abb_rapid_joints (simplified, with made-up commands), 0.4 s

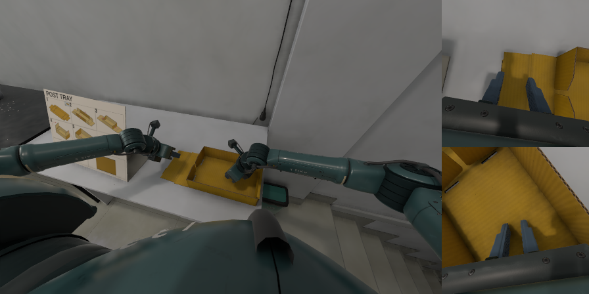R joints 70 17 -98 92 -119 52 18, 448 67 18, 20 41 -89, 90 -43 0, 20. L joints 41 76 -65 117 -130 47 43, 458 322 59, 53 -14 -84, -15 -99 6, 40. Torso joints 336. Base. Camera 105 20 535, 67 17 -72, 25 -97 0
T_ROB_R: MoveAbsJ [69.7,16.7,-97.9,91.9,-118.5,51.7,17.9], v10, fine, tool0;
T_ROB_R: g_MoveTo 20.1;
T_ROB_L: MoveAbsJ [41.0,75.6,-64.6,116.5,-130.1,46.6,43.2], v10, fine, tool0;
T_ROB_L: g_MoveTo 40.0;
Set_torso [336.4];
Set_base [0.0,0.0,0.0];

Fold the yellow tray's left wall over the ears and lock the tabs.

T_ROB_R: MoveAbsJ [68.9,16.2,-98.6,90.4,-118.5,51.5,17.4], v30, fine, tool0;
T_ROB_L: MoveAbsJ [35.9,73.9,-65.1,112.8,-136.7,42.8,53.6], v150, fine, tool0;
Set_torso [335.6];
Set_base [0.0,-0.1,0.0];
